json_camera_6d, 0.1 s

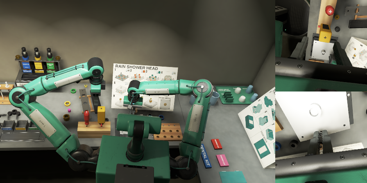R -35 131 1615, -9 72 69, -100 -10 -3, 7. L -214 37 1363, -9 72 68, -8 -69 72, 58. Base. Camera 1306, 9 -72 -69
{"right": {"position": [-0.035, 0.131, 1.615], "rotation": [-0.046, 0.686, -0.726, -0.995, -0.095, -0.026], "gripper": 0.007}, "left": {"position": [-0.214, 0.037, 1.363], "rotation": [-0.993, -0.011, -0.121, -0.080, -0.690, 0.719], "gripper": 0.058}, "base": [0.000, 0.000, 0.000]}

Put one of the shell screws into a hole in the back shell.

{"right": {"position": [-0.080, 0.127, 1.619], "rotation": [-0.046, 0.688, -0.724, -0.995, -0.098, -0.030], "gripper": 0.000}, "left": {"position": [-0.213, 0.037, 1.363], "rotation": [-0.993, -0.011, -0.121, -0.080, -0.690, 0.719], "gripper": 0.058}, "base": [0.000, 0.000, 0.000]}
